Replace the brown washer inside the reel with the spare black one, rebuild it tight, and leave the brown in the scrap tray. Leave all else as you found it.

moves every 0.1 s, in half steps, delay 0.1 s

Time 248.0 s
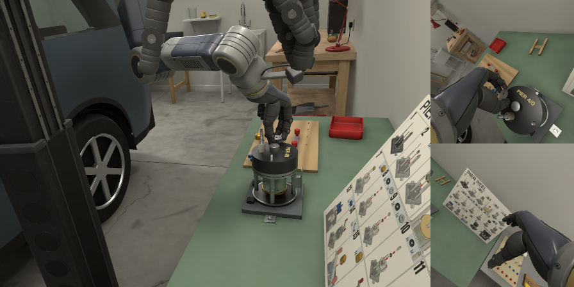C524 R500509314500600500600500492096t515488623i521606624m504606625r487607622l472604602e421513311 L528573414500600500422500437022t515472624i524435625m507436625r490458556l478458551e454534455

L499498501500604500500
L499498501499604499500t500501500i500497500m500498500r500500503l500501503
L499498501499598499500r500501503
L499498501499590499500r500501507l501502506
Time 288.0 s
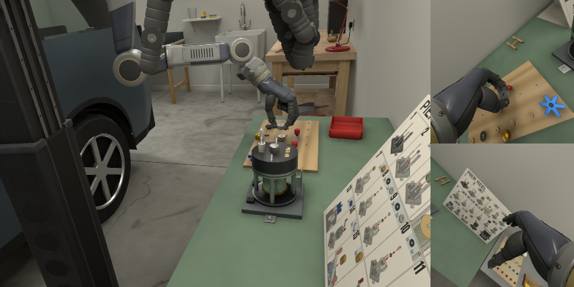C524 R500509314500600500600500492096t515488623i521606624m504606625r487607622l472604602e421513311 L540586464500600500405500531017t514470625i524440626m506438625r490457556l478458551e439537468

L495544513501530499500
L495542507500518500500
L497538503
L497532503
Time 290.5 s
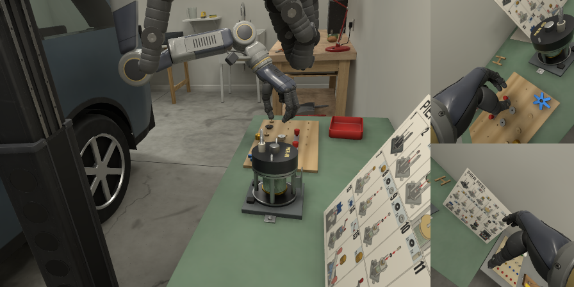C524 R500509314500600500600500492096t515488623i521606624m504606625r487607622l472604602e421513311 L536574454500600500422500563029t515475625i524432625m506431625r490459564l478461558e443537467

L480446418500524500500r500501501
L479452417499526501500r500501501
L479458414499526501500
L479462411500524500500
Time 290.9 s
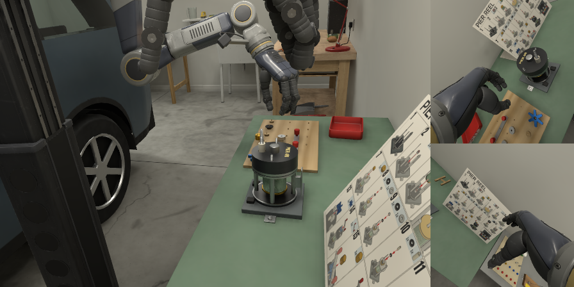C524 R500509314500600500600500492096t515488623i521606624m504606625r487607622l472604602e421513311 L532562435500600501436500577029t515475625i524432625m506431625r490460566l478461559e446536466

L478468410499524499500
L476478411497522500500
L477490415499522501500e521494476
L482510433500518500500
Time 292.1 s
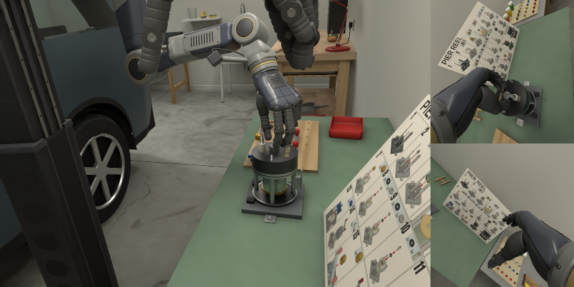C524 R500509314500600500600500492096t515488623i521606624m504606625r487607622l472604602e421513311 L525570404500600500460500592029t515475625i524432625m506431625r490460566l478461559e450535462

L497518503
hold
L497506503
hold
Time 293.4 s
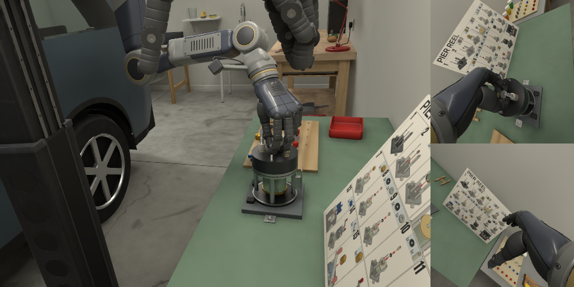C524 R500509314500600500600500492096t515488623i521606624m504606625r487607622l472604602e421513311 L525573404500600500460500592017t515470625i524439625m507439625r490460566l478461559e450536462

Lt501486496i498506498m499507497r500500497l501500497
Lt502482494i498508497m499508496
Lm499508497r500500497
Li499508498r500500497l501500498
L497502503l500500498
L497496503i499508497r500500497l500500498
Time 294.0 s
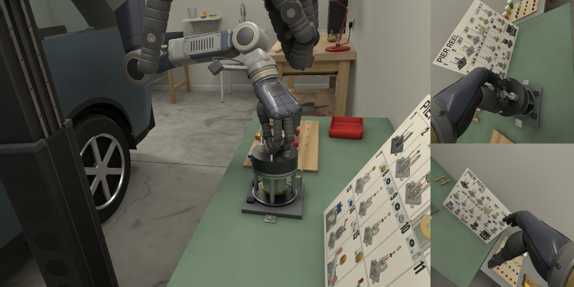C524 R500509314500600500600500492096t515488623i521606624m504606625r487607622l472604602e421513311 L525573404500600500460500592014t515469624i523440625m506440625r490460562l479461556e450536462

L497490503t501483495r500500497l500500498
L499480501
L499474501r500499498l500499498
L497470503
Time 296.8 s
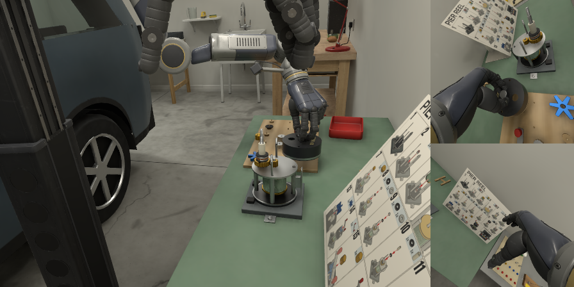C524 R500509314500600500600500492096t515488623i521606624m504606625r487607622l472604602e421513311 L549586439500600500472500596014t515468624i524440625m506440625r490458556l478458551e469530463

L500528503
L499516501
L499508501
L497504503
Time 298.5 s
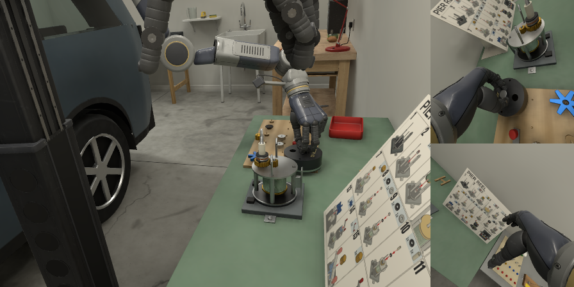C524 R500509314500600500600500492096t515488623i521606624m504606625r487607622l472604602e421513311 L550593440500600500472500596014t515468624i524440625m506440625r490458556l478458551e471529463

Lt500502500i500498500m500498500
L496502504t500503500i500497500m500497500
L497484503t500503500i500496500m500496500
L496462501t500504500i500496500m500496500
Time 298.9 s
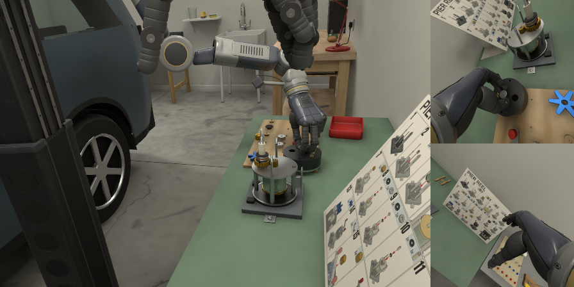C524 R500509314500600500600500492096t515488623i521606624m504606625r487607622l472604602e421513311 L549593440500600500472500596019t515471624i524438625m506437625r490458556l478458551e471529463

L489436491500492500500t500502500m500497500r500501502l500501501
L477420480500484500500i500498500m500498500r500503503l501503503
L465418467500480500500i500498500r500501506l500501504
L454424455500478500500r500501504l500501503
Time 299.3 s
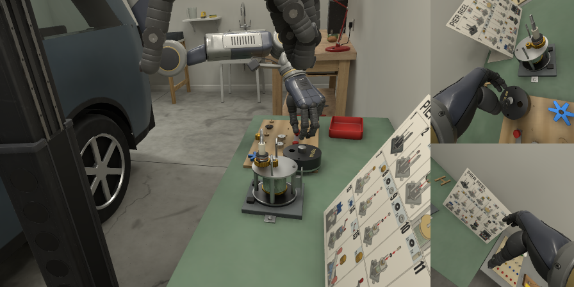C524 R500509314500600500600500492096t515488623i521606624m504606625r487607622l472604602e421513311 L547579437500600500465500594025t515474624i524434625m506433625r490460558l478460553e466531463

L446432446500474500500m501499500r500500503l501501505
L442438442500474500500r500500502
L441444438499474501500r500500502l501500504
L439452436499474501500r500500502l500500502
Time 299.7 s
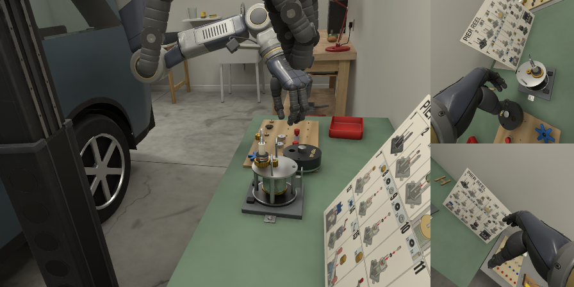C524 R500509314500600500600500492096t515488623i521606624m504606625r487607622l472604602e421513311 L535564425501600501448500585026t515474624i524433625m507432625r490460563l479461558e454535463

L435462434499476501500r500500502
L437472436499478501500r500500502
L447496448500480500500
L462518461500484500500
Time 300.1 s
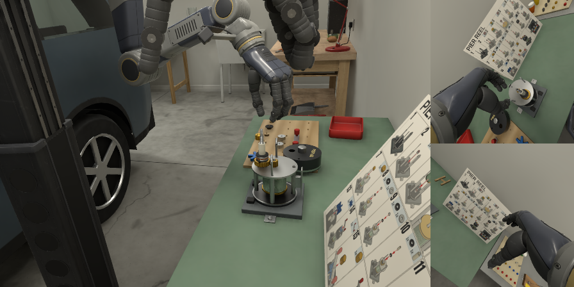C524 R500509314500600500600500492096t515488623i521606624m504606625r487607622l472604602e421513311 L522557410500600500434500575026t515474624i524433625m507432625r490460565l479461559e445536465

L478536479
L490546495
L498546504
L498540504
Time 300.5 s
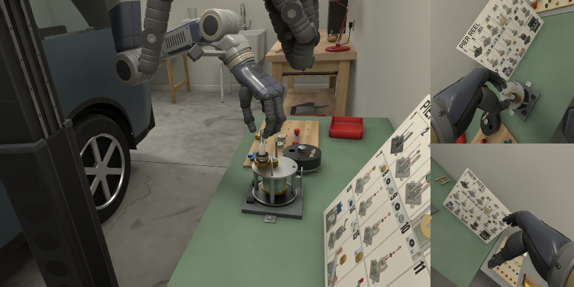C524 R500509314500600500600500492096t515488623i521606624m504606625r487607622l472604602e421513311 L518565406500600501430500571026t515474624i524433625m507432625r490460566l479461559e441536468

L499534501
L499530501
L497526503
L498520504
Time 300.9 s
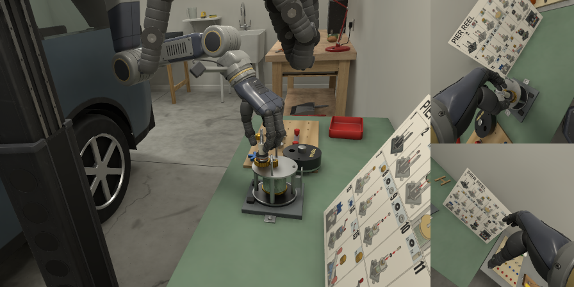C524 R500509314500600500600500492096t515488623i521606624m504606625r487607622l472604602e421513311 L518572406500600500430500571026t515474624i524433625m507432625r490460566l479461559e440536469

hold
L500502503
hold
hold
hold
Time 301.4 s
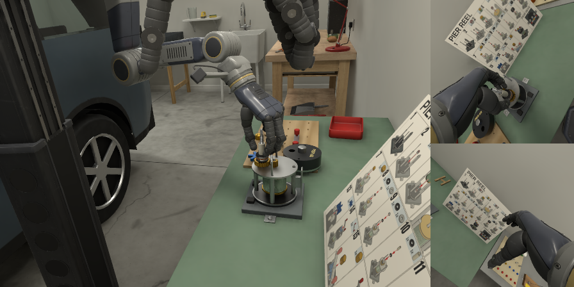C524 R500509314500600500600500492096t515488623i521606624m504606625r487607622l472604602e421513311 L518575406500600500430500571026t515474624i524433625m507432625r490460566l479461559e439536470

hold
L499498501
L499496501
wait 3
Lt500496500i500504500m500505500
hold
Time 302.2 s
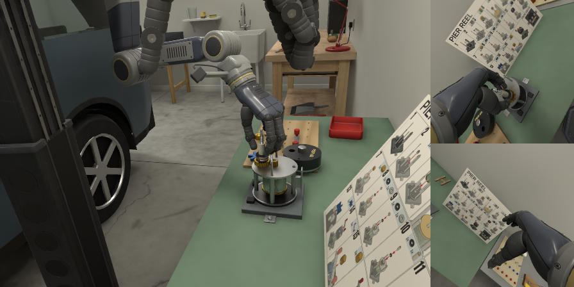C524 R500509314500600500600500492096t515488623i521606624m504606625r487607622l472604602e421513311 L518574406500600500430500571026t515474624i524433625m507432625r490460566l479461559e439536470

L499500501t500496500i500504500m500505500
Lt500496500i500504500m500505500
Li500504500m500505500
Lt500496500i500504500m500505500
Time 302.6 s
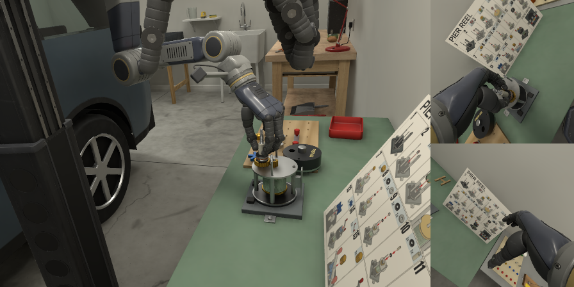C524 R500509314500600500600500492096t515488623i521606624m504606625r487607622l472604602e421513311 L518574406500600500430500571015t515468624i524438625m507439626r490460566l479461559e439536470

Lt500496500i500504500m500506500
Lt500496500i500504500m500500499
Lt500501500i500504500
hold
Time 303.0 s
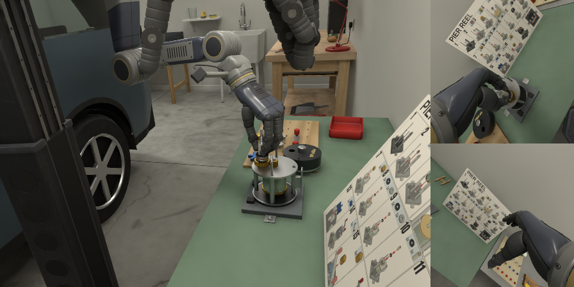C524 R500509314500600500600500492096t515488623i521606624m504606625r487607622l472604602e421513311 L519574406500600500430500571009t515466625i524443625m507441626r490460566l479461559e439536470

Lt501495499i499501500m499506499
Lt501490497i499503498m499508498r500500498l501499498
Lt501491498i499502499m500506499r500500497
Lt500491497i499503498m500505498l501500497
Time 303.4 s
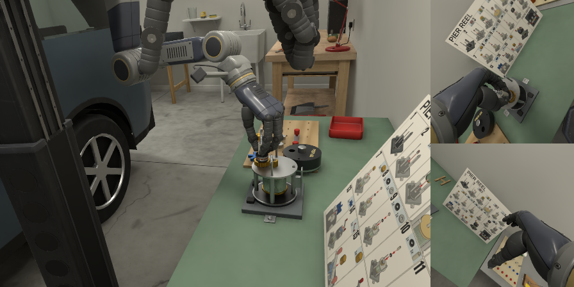C524 R500509314500600500600500492096t515488623i521606624m504606625r487607622l472604602e421513311 L518574406500600500430500571007t515466624i524444625m506443626r490460565l479461558e439536470

Lt500492498i499503499r500500497l500500498
Lr500500497l500500498
Lr500500497l500500498
L497494503
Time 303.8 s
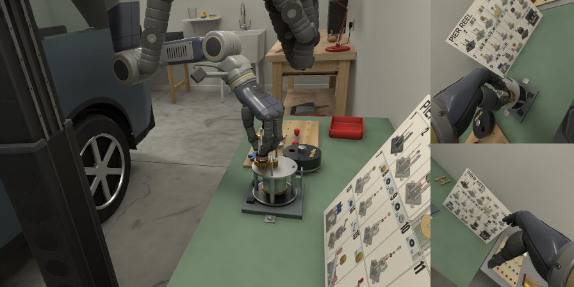C524 R500509314500600500600500492096t515488623i521606624m504606625r487607622l472604602e421513311 L518574406500600500430500571007t515465624i523444625m506443626r490460561l479460555e439536470

L497486503r500499497l500499498
L499476501
L499470501
L497466503t499492497r500499499l500499498
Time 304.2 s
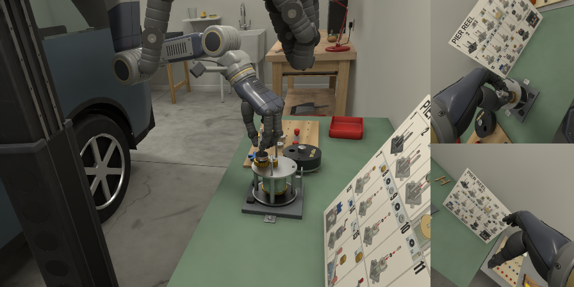C524 R500509314500600500600500492096t515488623i521606624m504606625r487607622l472604602e421513311 L518571406500600500430500571007t515465624i523444625m506443626r490459558l479459553e440536470

L497462503
L499460501
L500458503t500492498i500502499m500506497r499499499
L500454503
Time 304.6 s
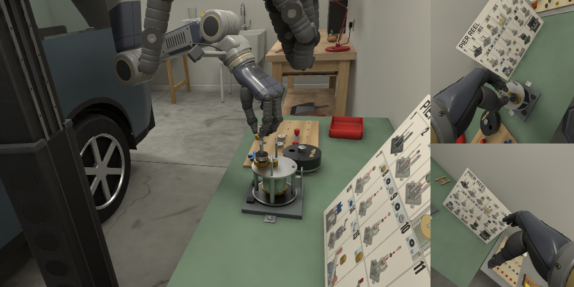C524 R500509314500600500600500492096t515488623i521606624m504606625r487607622l472604602e421513311 L518563406500600500430500571007t515465624i523444625m506443626r490459557l478459552e441536468

L497452503
L498454518
L500460548500502500500
L502480577500504500500
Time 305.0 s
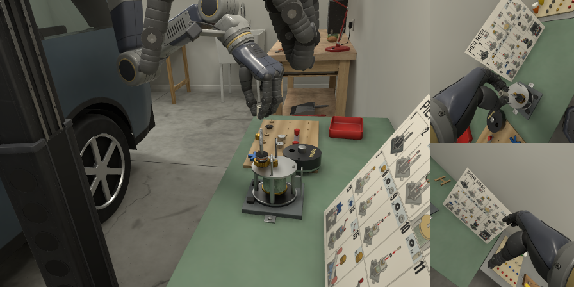C524 R500509314500600500600500492096t515488623i521606624m504606625r487607622l472604602e421513311 L518553409500600500430500572007t515466624i524444625m507443625r490458557l478459552e444536466

L504508599500506500500
L503530608499506501500r500499499
L503544608
L503552602500496500500
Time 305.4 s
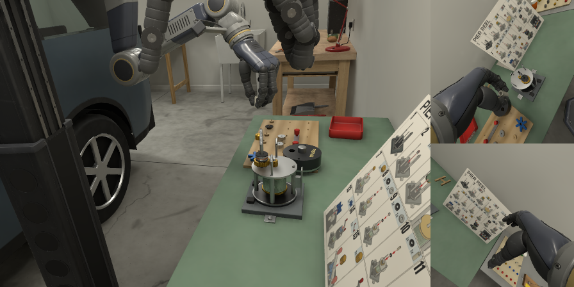C524 R500509314500600500600500492096t515488623i521606624m504606625r487607622l472604602e421513311 L520556430500600499433500574007t515466624i524444625m507443625r490457556l478459551e438536470

L505556598501490499500i499501500m499507497
L504560594501482499500
L503566592500474500500
L501570588500468500500
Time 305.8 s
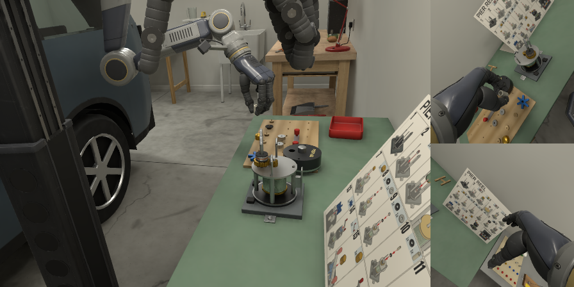C524 R500509314500600500600500492096t515488623i521606624m504606625r487607622l472604602e421513311 L521571453500600500424500565007t515465624i523443625m506443625r490457556l478459551e428535471

L502574579500464500500
L502578571501462499500
L501580558501462499500t500490497i500503499m500508497
L501576543500468500500t500489496i500504498m500508496
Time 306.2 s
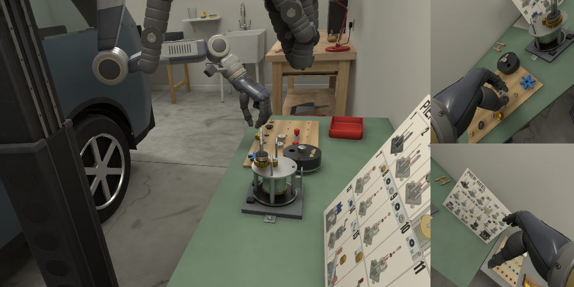C524 R500509314500600500600500492096t515488623i521606624m504606625r487607622l472604602e421513311 L522585467500600500410500545007t515465624i523443625m506443625r490457556l478459551e424535472

L500570527500474500500i500504499
L499556514501482499500i499503499
L498538504i499502500m499508496
L499522501t499491498i499501500
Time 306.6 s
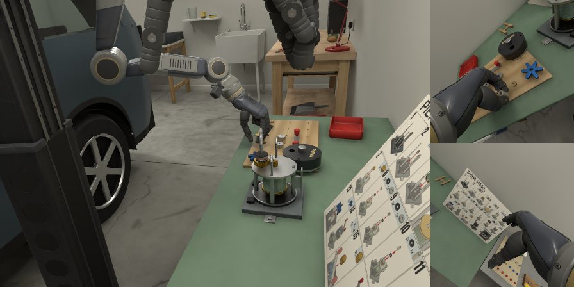C524 R500509314500600500600500492096t515488623i521606624m504606625r487607622l472604602e421513311 L522599472500600500404500529007t515465624i524444625m507443625r490457556l478459551e423534471

L500512500t499493498m499507497
L500508500
Lm500506497
Lt500490497
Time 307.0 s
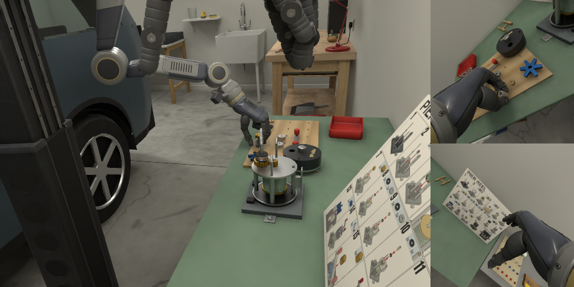C524 R500509314500600500600500492096t515488623i521606624m504606625r487607622l472604602e421513311 L522602472500600500404500529007t514466624i523444625m506444625r490457556l478459551e423535471

Lt500488497i500501499m500506497
Lt500487496i500502499m499507497
Le498500510
L497502500e498498518
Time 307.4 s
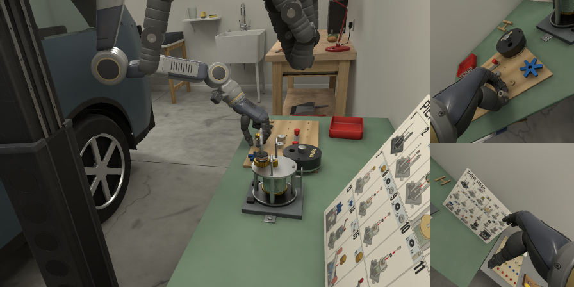C524 R500509314500600500600500492096t515488623i521606624m504606625r487607622l472604602e421513311 L522602472500600500404500529007t515466624i524445625m506444625r490457556l478459551e423535471

Le498498521
Le497498524
Le499498525
Le499496525
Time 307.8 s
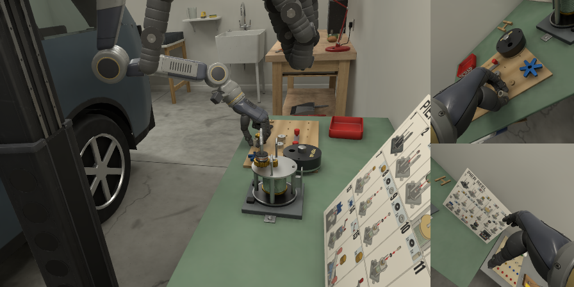C524 R500509314500600500600500492096t515488623i521606624m504606625r487607622l472604602e421513311 L522602472500600500404500529007t515466624i524445625m506444625r490457556l478459551e423534476

Le500496530
Le500496533
Le501494537
Le504492540
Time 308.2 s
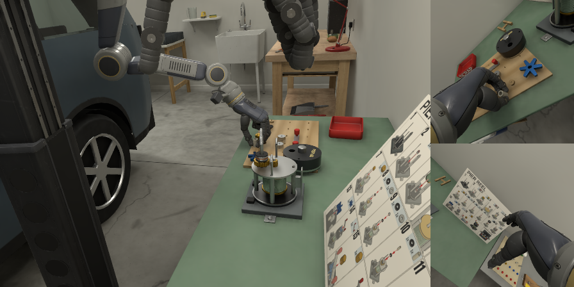C524 R500509314500600500600500492096t515488623i521606624m504606625r487607622l472604602e421513311 L522602472500600500404500529007t515466624i524445625m506444625r490457556l478459551e422533482

Le505490544
Le506490546
Le509488549
Le512484552
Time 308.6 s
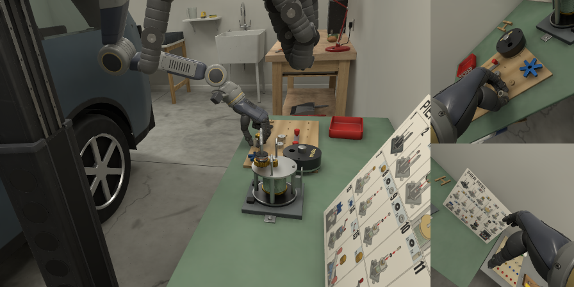C524 R500509314500600500600500492096t515488623i521606624m504606625r487607622l472604602e421513311 L522602472500600500404500529006t515466624i524445625m506444625r490457556l478459551e423531491

Le515484549
hold
hold
Lt499489497i500501500
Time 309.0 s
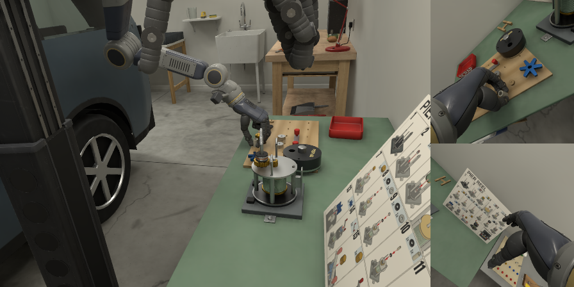C524 R500509314500600500600500492096t515488623i521606624m504606625r487607622l472604602e421513311 L522602472500600500404500529007t515466624i524444625m506444625r490457556l478459551e425529500

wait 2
Lt499491497m500506497
Lt500497499i500501500m500502499
Lt500501500i500499500m500499500
L497500500t500502500i500497500m500498500
L497494500t500503500i500496500m500497500e501496507
L499484501t500504500i500495500m500496500
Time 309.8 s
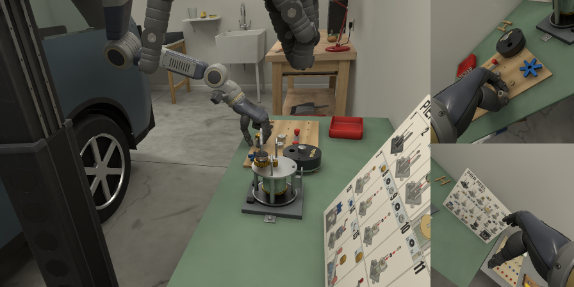C524 R500509314500600500600500492096t515488623i521606624m504606625r487607622l472604602e421513311 L522602472500600500404500529011t514468624i524443625m506442625r490457556l478459551e425529500

L499466501t500511500i500487500m500487500r500501502l500501502
L496448501500498500500t500509500i500488500r500502506l501502506
L492428488500494500500r500501504
L486414472500490500500t501502500l500501502
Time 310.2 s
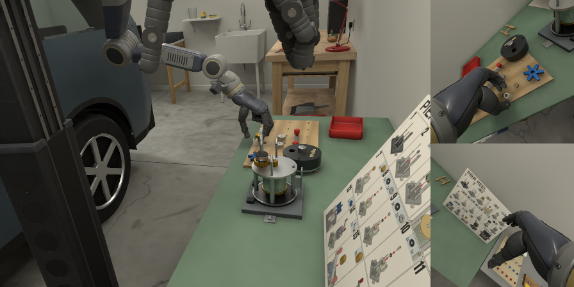C524 R500509314500600500600500492096t515488623i521606624m504606625r487607622l472604602e421513311 L522593472500600500404500528032t514477624i524430625m506430625r490459560l479460555e424527501

L478412455500488500500r500500502l500500502e482502486
L475418442500486500500e489504485
L474428429500488500500e499508482
L474434421499492499500r500500502l500500502e511512479
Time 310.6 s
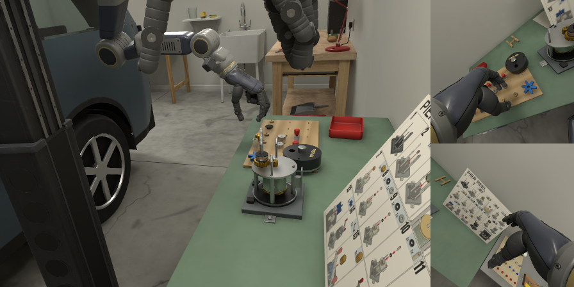C524 R500509314500600500600500492096t515488623i521606624m504606625r487607622l472604602e421513311 L517575461501600500402501519035t515478624i524429625m506428625r490459563l478461558e420528499

L477442415r500500502e521516476
L482446414500504500500r500500502l501500501e531520466
L489452410500512500500e541522452
L496458406499518501500r500501501e544524441
